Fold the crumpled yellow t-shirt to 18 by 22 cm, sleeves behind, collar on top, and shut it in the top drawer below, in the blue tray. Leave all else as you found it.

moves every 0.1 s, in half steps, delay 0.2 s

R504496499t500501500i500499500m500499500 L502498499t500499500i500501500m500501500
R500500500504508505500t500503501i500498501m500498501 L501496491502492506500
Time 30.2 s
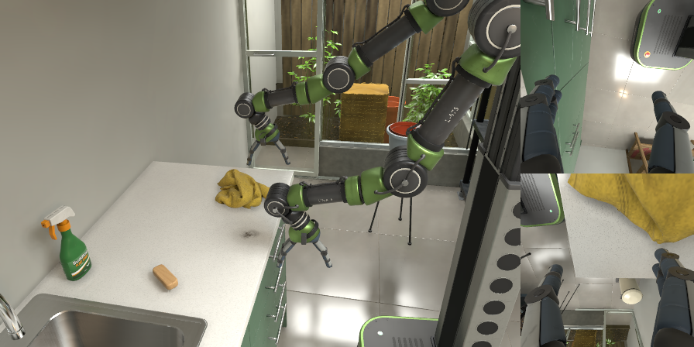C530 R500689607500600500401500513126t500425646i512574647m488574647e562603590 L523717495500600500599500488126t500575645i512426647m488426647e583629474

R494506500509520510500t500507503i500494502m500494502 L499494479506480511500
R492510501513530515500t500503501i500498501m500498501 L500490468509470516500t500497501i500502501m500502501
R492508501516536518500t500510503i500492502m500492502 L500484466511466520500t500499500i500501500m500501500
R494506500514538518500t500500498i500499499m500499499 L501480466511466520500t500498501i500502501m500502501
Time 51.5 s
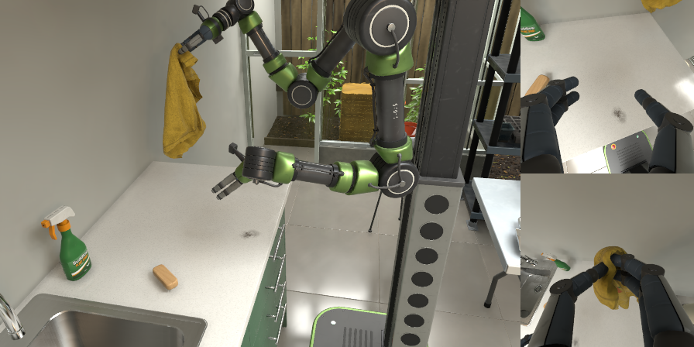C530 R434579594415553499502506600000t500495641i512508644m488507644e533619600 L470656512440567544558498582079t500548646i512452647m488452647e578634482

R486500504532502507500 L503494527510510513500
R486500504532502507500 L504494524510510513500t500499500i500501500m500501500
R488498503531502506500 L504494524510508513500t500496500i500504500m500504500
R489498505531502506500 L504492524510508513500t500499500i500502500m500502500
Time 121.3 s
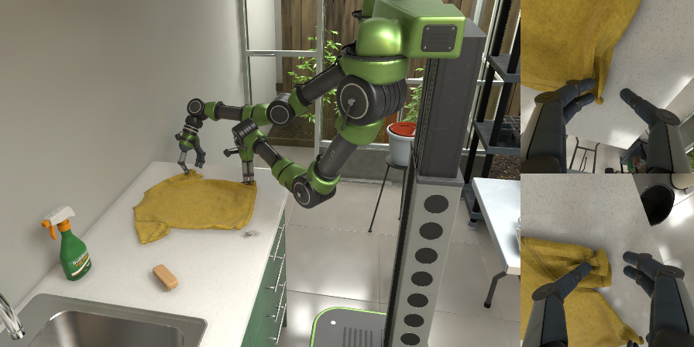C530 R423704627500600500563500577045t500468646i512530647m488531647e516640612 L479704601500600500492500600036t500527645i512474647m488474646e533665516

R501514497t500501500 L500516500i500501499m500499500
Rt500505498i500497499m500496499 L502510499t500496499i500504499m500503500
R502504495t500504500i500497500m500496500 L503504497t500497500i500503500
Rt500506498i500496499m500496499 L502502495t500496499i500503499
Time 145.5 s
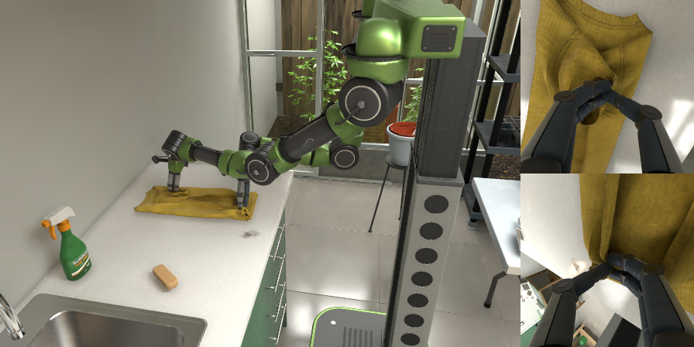C530 R474704554487582445509557582000t500497641i512509645m488507644e569675589 L412700583476597506499494600000t500502641i512496644m488493645e499643517

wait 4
R501498497 L503498497
hold
hold
hold
R503500503 L501500497
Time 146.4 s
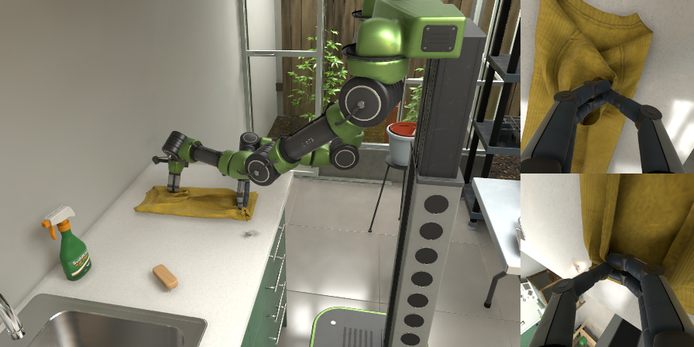C530 R474704554487582444508557582000t500497641i512509645m488507644e569675589 L412701583476597506499494600000t500502641i512496644m488494645e499644517

R507500506496500502500 L500502496
R509500509 L501502493
R509500509494500501500 L502502495
R509500509494500501500 L502502495
R509500509494500501500 L502502495
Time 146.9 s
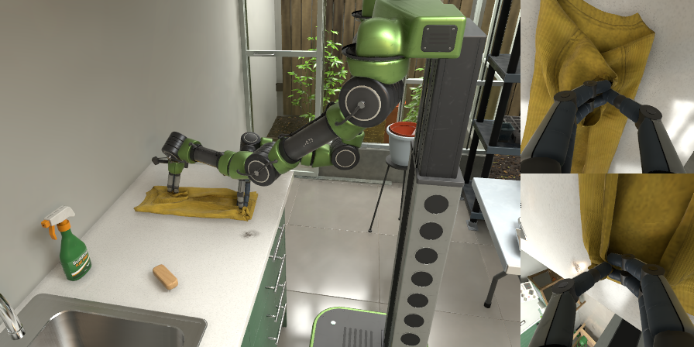C530 R475704555486581443508558581000t500497641i512509645m488507644e570675590 L411701583476597506499494600000t500502641i512496644m488494645e499644517

hold
hold
hold
hold
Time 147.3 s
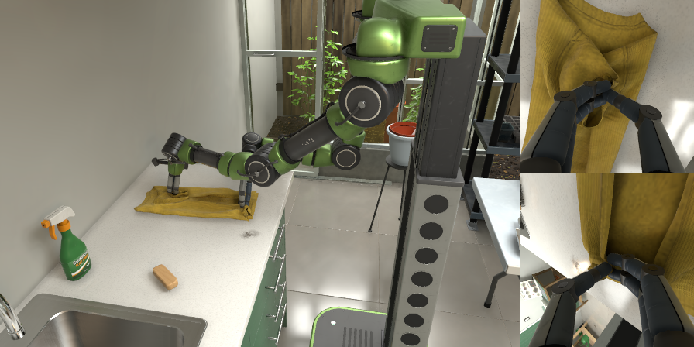C530 R476704556486579440508561579000t500497641i512509645m488507644e570675590 L411702582476597506499494600000t500502641i512496644m488494645e499644517

R502500499t500518489i500481491m500483492 L502498499t500482489i500516491m500518491
R503500501t500507497i500490496m500492497 L501498502t500493496i500506496m500508496
Rt500493503i500501501m500503501 L502498504t500507503i500495501m500498501
R501500502t500486505i500507502m500508502 Lt500513504i500490502m500493502
Rt500483505i500509502m500510502 L503498503t500517505i500488503m500490502
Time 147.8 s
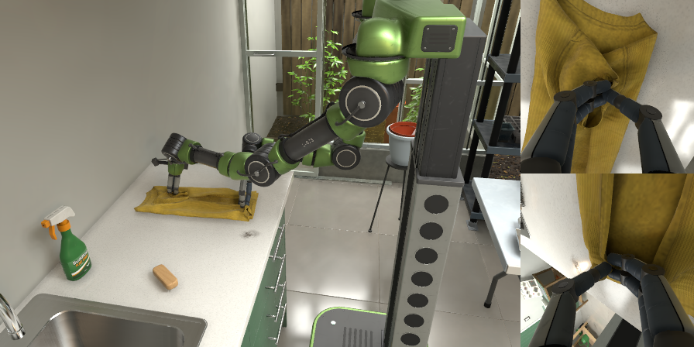C530 R476704556486579440508561579000t500497641i512509645m488507645e571675590 L411702582476597506499494600000t500502641i512496644m488493645e499644517

R501498502t500489503i500507501m500507501 L502496504t500511503i500493502m500492501
R503498503t500493500i500506500m500507500 L502494504t500507501i500493501m500493501
R504496505t500498500m500504500 L502492504m500496500
R503494507t500498500i500503500 L503486503
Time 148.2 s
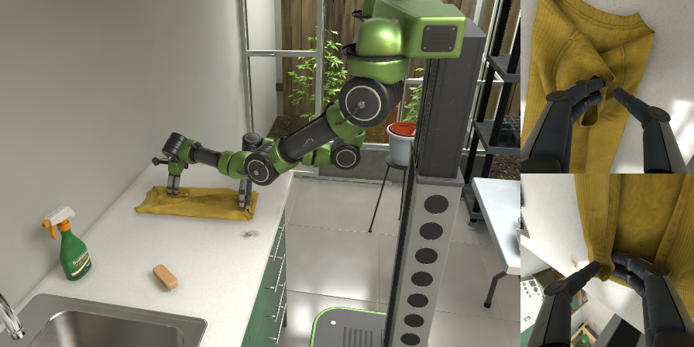C530 R476704557486579440508561579017t500482646i512516647m488516647e570675590 L411702583476597506499494600015t500517646i512486647m488484647e499643517

R504488509t500498500i500502500m500503500 L503480503t500502500i500497500m500498500
R504486514m500502500 L503476501t500501500
R505482515i500502500m500502500 L503474501t500502500m500498500
R506482517t500499500 L503470501t500501500
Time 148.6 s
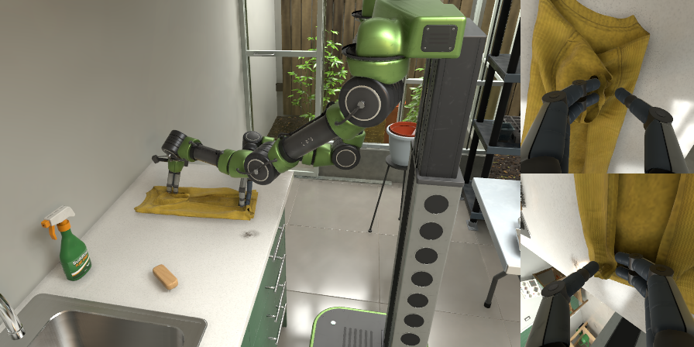C530 R476703558486579440508561579023t500479646i512519647m488520646e571675590 L411700584476597506499493600022t500520646i512481647m488481647e499643518

R506482517t500499500i500502500m500502500 L503468501t500501500i500499500
R503482521t500499500 L501470493t500501500
R501480526502500499500t500498500i500502500 L501472484t500502500i500498500m500499500
R495478537507510497500i500501500m500501500 L498476466502492499500
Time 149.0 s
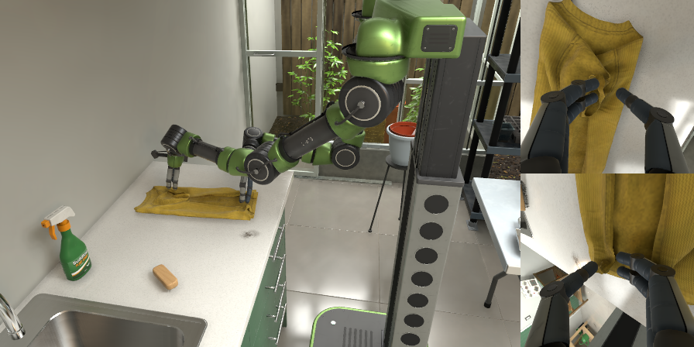C530 R477700562486579440508561579027t500478646i512521647m488521647e571675591 L411695584476597506499494600025t500521646i512480647m488480647e499643518

R491476548515520493500i500501500m500501500 L494478448504484498500i500498500m500498500
R488474556520526491500i500501500m500501500 L491480432504478500500
R485474564523528492500t500499500m500502500 L488480420504476500500t500501500i500498500m500498500
R482474567524530491500i500501500m500501500 L490482415506476499500
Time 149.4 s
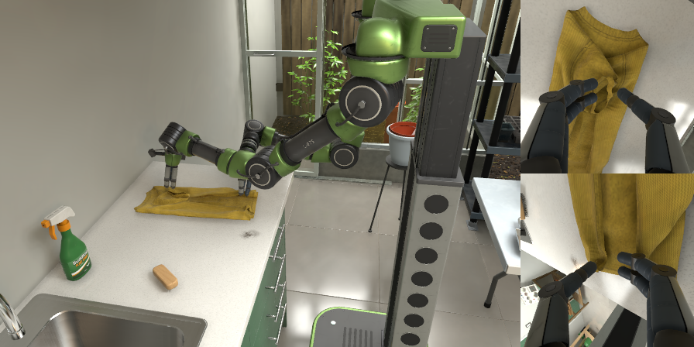C530 R476697569484582445515557581029t500476646i512523647m488523647e570675592 L410691578476597506494492599028t500523646i512478647m488478647e500645515

R480474568524530489500t500498500i500502500m500502500 L487482414506476499500t500502500i500498500m500498500
R480474568524530489500m500501500 L487482414506476499500
R481474570522530490500m500501500 L487482414506476499500t500502500i500498500m500498500
R481474570523530492500m500501500 L487482414506476499500
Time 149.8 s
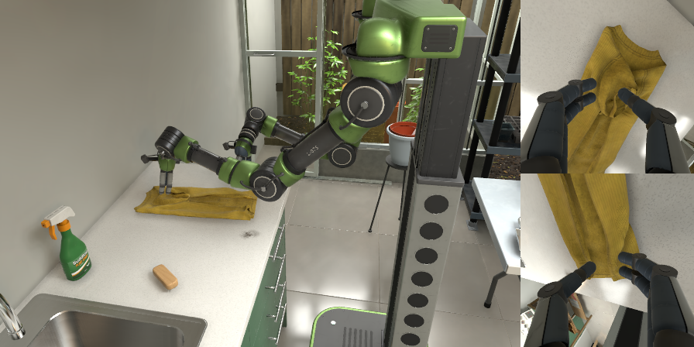C530 R472693581481590460533544584032t500475646i512524647m488524647e569674593 L408688564476597506479489597031t500525646i512476647m488476647e502651508

R481474570523530492500t500499500i500501500 L489482413506476499500t500502500m500498500
R480474568524530489500m500501500 L487482414504476500500
R481474564522528490500 L489484417504478500500
R488482545516520493500 L492488444504484500500
